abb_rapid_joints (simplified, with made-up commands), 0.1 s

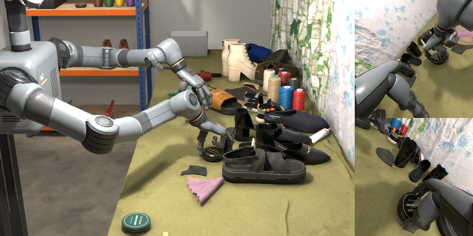R joints 63 28 -67 82 39 -63 55, 674 30 768, 0 -1 -100, 96 28 0, 72, tips 17 3 123, 28 92 125, 6 91 125, -14 43 56. L joints 39 65 -33 118 59 -71 33, 595 205 876, -1 0 -100, -94 34 1, 96, tips 17 13 122, 29 -106 123, 6 -107 125, -13 -40 66. Torso joints 516. Camera 658 -1593 1538, -6 93 -37, 100 6 -2
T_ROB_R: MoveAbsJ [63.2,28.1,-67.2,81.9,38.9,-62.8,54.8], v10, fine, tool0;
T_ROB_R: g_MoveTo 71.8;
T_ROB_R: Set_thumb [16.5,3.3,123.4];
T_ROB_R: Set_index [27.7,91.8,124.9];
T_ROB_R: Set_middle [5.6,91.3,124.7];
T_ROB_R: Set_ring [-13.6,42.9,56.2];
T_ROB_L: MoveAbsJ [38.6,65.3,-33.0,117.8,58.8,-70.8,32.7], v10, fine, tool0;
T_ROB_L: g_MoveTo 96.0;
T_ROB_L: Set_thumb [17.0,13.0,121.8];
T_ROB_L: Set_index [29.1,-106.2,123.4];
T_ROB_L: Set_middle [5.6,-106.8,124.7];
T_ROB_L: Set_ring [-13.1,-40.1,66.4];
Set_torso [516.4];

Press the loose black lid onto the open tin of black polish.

T_ROB_R: MoveAbsJ [63.3,27.8,-67.2,81.7,38.9,-62.9,54.8], v20, fine, tool0;
T_ROB_R: g_MoveTo 57.0;
T_ROB_R: Set_thumb [18.1,21.8,123.4];
T_ROB_R: Set_index [27.6,82.7,125.7];
T_ROB_R: Set_middle [4.6,81.2,123.5];
T_ROB_R: Set_ring [-13.5,42.9,56.1];
T_ROB_L: MoveAbsJ [38.7,65.2,-33.0,117.7,58.8,-70.8,32.6], v10, fine, tool0;
T_ROB_L: Set_thumb [17.3,13.2,121.6];
T_ROB_L: Set_index [28.8,-105.6,123.1];
T_ROB_L: Set_middle [5.6,-106.7,124.6];
T_ROB_L: Set_ring [-13.3,-40.1,66.5];
